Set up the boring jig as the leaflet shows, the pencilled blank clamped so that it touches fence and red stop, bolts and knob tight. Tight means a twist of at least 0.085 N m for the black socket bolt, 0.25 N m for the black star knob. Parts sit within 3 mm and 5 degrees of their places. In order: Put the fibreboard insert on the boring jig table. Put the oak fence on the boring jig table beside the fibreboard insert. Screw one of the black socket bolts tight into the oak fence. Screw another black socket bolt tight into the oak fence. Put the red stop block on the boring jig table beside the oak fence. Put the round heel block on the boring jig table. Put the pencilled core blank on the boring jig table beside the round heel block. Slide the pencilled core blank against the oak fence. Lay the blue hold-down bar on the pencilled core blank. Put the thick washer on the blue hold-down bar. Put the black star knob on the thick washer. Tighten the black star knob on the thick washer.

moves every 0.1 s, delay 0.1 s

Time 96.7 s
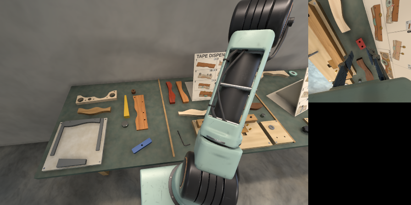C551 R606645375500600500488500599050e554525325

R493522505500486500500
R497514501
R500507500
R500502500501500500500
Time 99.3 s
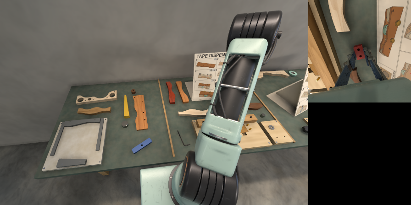C551 R605660376500600500476500597029e558532329

R501481499500499500500
R502469496500497500500
R507461489500489500500
R514459478500478500500
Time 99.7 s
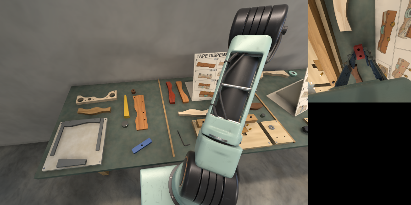C551 R605650375500600501472500596029e556525323

R521466469500469501500
R526478463500461501500
R529490459499457500500
R529496458499457500500
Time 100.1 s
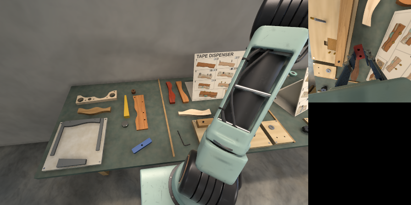C551 R615638361500600501429499570029e563517310

R528501458500457500500
R529505458500456500500
R526510462500460500500
R520516471500469500500
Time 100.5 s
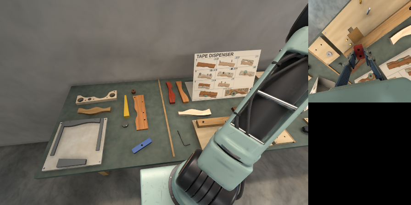C551 R627638343500600501401499514029e572515300

R512518482500480499500
R505515492500491499500
R501509498
R500504500
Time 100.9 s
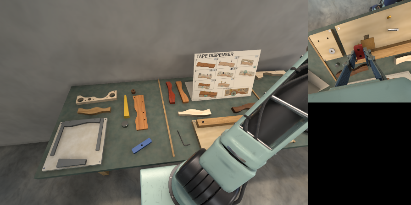C551 R632645336500600501401500489029e577518298

hold
hold
R501502500
R501504500
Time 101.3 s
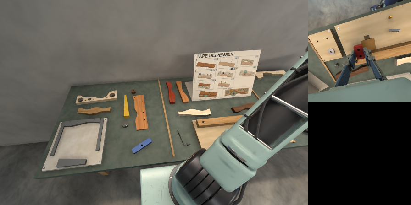C551 R632646336500600501401500489029e577518299

R501508500
R501512500
R500515500499500500500
R500516501
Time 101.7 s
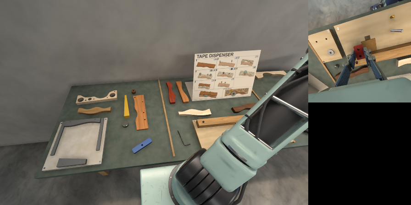C551 R632649336500600501401500489030e579519300

R500515501
R500516501
R500516501
R500511502
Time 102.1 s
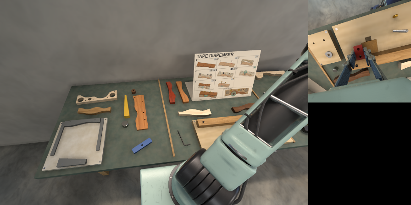C551 R632654336500600499401500489029e580522301

hold
hold
R500500501
R500497501
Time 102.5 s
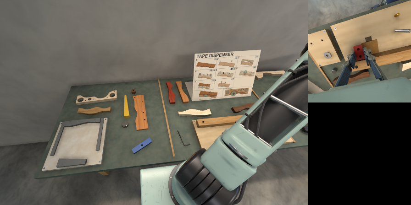C551 R632654336500600500401500489029e580522302

R500491501
R500484501
R500482501
R500484501
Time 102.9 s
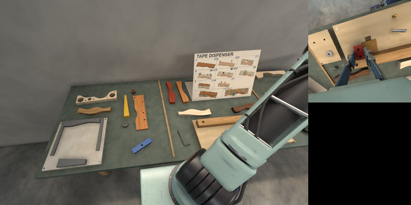C551 R632649336500600500401500489029e578519300

R501489500
R500493499
R500496500
hold
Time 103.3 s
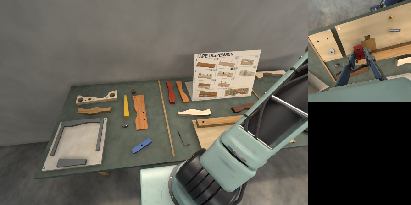C551 R632646336500600500401500489029e577518299

hold
hold
R500503499499499502500
R500506499499497503500
R500510500
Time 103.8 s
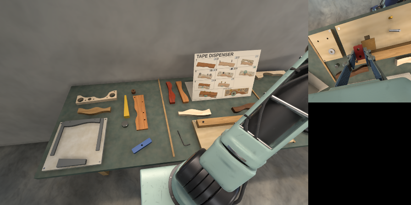C551 R632646336498600499401498488029e579519299

R500514500500499501500
R500513500
R500512500
R500515501
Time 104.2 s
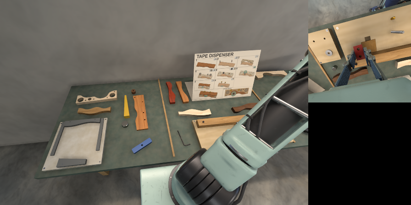C551 R633650336497600500401497486029e581521300

R500516501
R500512502
R500508501
hold
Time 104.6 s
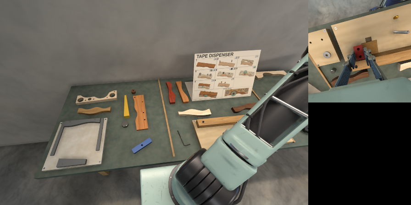C551 R633654336497600499401497486029e582523302

hold
hold
R500502501
R500499501
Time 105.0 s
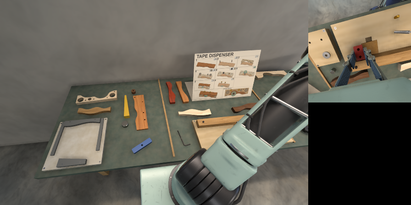C551 R632654336497600499401497486029e582523302

R500493501
R500487501
R500481501
R500483501
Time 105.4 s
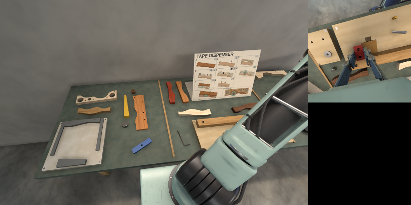C551 R632650336497600499401497486029e580521300

R500489500
R500493499
hold
hold
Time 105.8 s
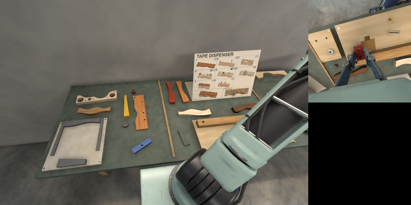C551 R632646336497600499401497486029e579519299

hold
R500502500499500501500
R500505500499500502500
R500511500
R500514500
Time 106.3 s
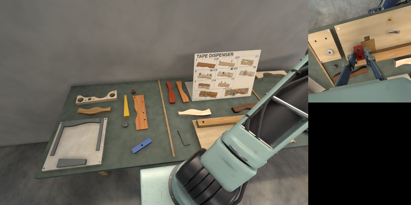C551 R632648336495600498401495486029e581521300

R500513500
R500510500
R500510500
R499511501
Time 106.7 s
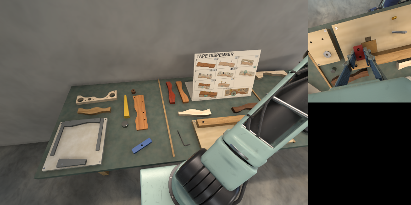C551 R632653336495600498401495486029e582523301

R499509501
hold
R499506501500499501500
hold
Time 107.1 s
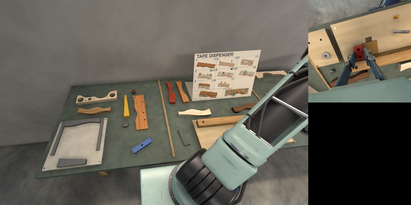C551 R633655336496600498401495486029e583524302

hold
R499503500
R499500500
R499494500
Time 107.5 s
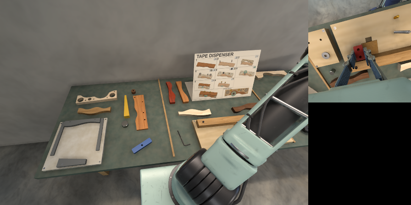C551 R632655336495600498401495486029e583524302

R499487500
R499481500
R499482501
R501489500
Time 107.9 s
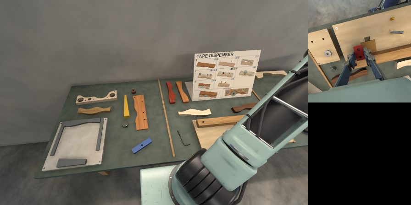C551 R632649336495600498401495486029e581521300

R501493500
hold
R500499500
hold
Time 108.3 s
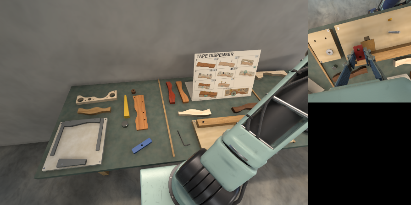C551 R632647336495600498401495486029e580520299

hold
R500500500499500499500
R500500500498501499500
R500501500496501498500
R500502500494501497500
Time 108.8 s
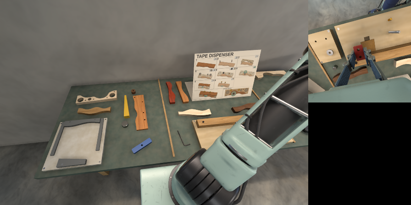C551 R632647336496600495401496487029e579521301

R500502501493501497500
R500502501493501497500
R500501500495501497500
R500500500497501498500
